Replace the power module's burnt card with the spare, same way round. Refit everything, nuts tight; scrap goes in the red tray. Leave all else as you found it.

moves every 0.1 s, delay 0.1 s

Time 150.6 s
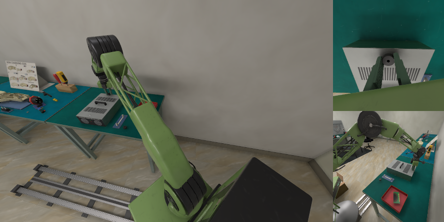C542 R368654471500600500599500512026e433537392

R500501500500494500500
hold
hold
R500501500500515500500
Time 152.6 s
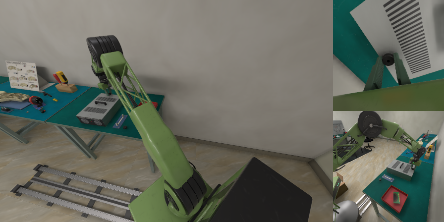C542 R368654472500600500455500411026e433538392

R501500499500541500500
R501500499500541500500
R501500499500541500500
R501500499500541500500
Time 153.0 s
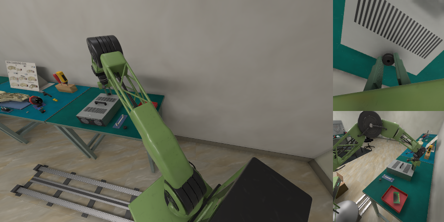C542 R368654472500600500411500454026e433538392

R501500499500541500500
R501500499500542500500
R500500499500542500500
R500500499500541500500
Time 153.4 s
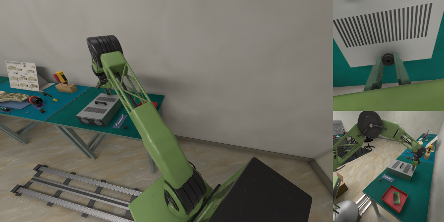C542 R368654472500600500402500522026e433538392

R500500499500541500500
R500500499500541500500
R500500499500541500500
R500500499500541500500
